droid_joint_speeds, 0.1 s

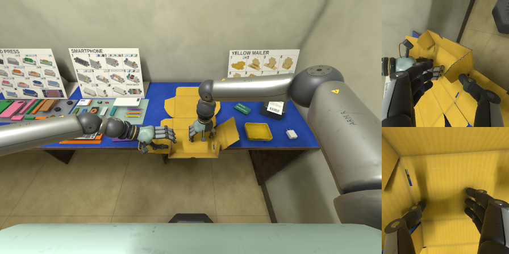R joints 91 15 -111 87 -67 -1 70, 549 -54 21, 6 2 -100, -2 100 2, 79, tips 0 -49 145, 23 48 146, 0 47 147, -23 48 147. L joints 77 63 -104 114 -24 16 63, 472 102 90, 10 -80 -59, -20 56 -80, 51, tips 0 36 145, 23 -33 147, 0 -33 147, -23 -33 147. Torso joints 723. Base. Head 0 52. Camera 127 2 643, 61 0 -79, 0 -100 0

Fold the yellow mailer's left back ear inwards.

[0.00, 0.00, 0.00, -0.02, 0.01, 0.01, -0.02, 0.38, 0.000, 0.000, 0.000, 0.000, 0.000, 0.000, 0.000, 0.000, 0.000, 0.000, 0.000, 0.000, 0.08, -0.06, -0.01, -0.77, -0.16, 0.83, -0.78, 0.60, 0.000, 0.000, 0.000, 0.000, 0.000, 0.000, 0.000, 0.000, 0.000, 0.000, 0.000, 0.000, 0.000, 0.000, 0.000, 0.00, 0.00, 0.00]
